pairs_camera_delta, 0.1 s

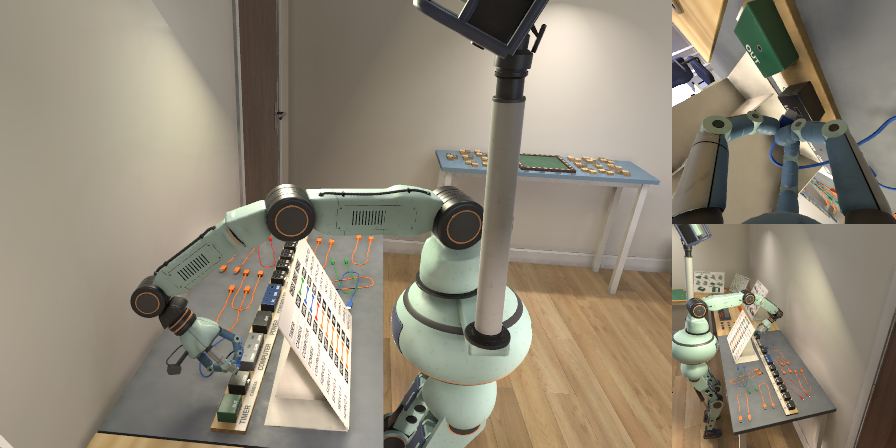R -226 329 1140, 68 69 25, -29 -6 96, 3, tips 0 -14 133, -2 -1 126, -4 13 133. Base. Camera 843, 4 -91 -41

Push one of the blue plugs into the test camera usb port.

position x=-3 y=-12 z=-5 rotation rx=-1.3 ry=-0.8 rz=+0.5 grip=-3 thumb thumb_x=+0 thumb_y=+8 thumb_z=-5 index index_x=+1 index_y=+1 index_z=+2 middle middle_x=+5 middle_y=-13 middle_z=-8 | base forward=+0 left=+0 turn_left=+0.0
